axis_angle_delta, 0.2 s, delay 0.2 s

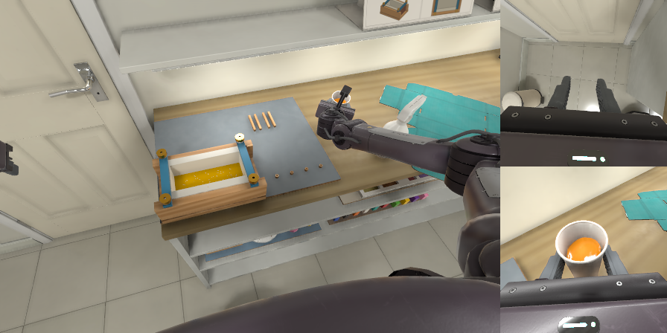R 695 -508 88, 70 -62 -34, -66 -75 0, 53. L 532 385 258, 43 25 -87, 2 -96 -26, 39. Base. Head -16 54. Camera 128 -21 653, 56 -16 -81, -28 -96 0

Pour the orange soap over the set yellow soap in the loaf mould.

right position: -1.6 6.7 3.0; rotation: -0.10 0.06 0.99 4.5; gripper: 5.2
left position: -0.1 0.0 0.0; rotation: -0.72 -0.68 0.11 0.1
base: 0.0 0.0 0.0
